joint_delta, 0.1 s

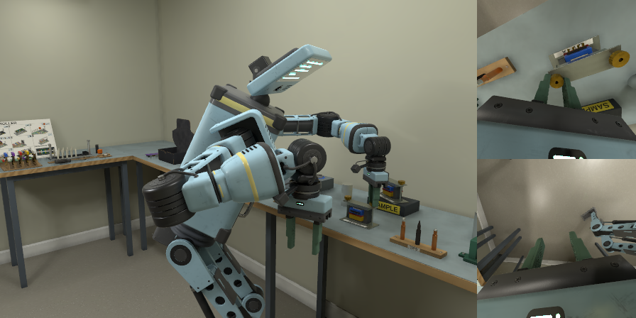R joints -41 61 82 135 91 -107 -45, 228 -504 170, 0 0 -100, -88 47 0, 49. L joints 117 18 -99 87 92 -81 77, 527 56 97, 0 0 -100, -15 99 0, 24. Torso joints 415. Base. Camera 157 -1325 541, -9 97 -20, 100 9 -1

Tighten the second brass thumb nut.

R500500500501500500500500 L495500506498498493214476 B500500500
